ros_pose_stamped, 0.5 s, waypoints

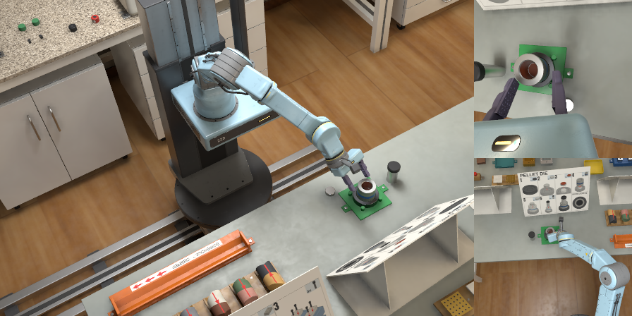R 690 151 91, 60 18 -78, 28 -96 0, 58. Camera 1551 -581 1649, -57 25 -78, 48 87 -8
pose: {position: {x: 0.6899, y: 0.1512, z: 0.0913}, orientation: {x: -0.934, y: -0.131, z: -0.330, w: 0.048}}
gripper: {position: 0.0585}

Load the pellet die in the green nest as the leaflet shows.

pose: {position: {x: 0.6258, y: 0.0941, z: 0.0547}, orientation: {x: -0.922, y: -0.094, z: -0.372, w: 0.043}}
